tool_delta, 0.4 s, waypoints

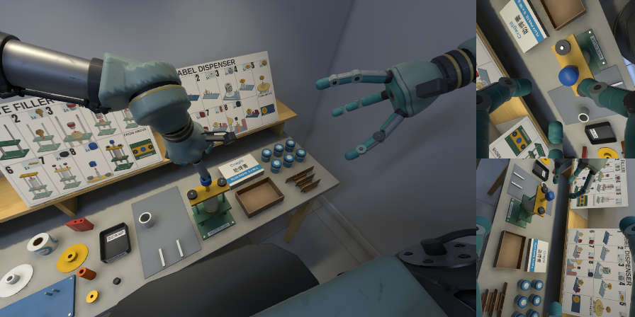R 202 228 325, -79 60 12, -16 -40 90, 142, tips 0 -82 147, 71 41 147, -71 41 147. L -98 361 323, 7 94 32, 48 25 -84, 60, tips 0 38 146, 32 -19 146, -33 -19 146. Base. Camera 1500, 0 73 68, 100 0 0

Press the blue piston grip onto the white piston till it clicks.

R500500500500500500500 L473474479525523500500t500500500i501500500m500500500 B500500500
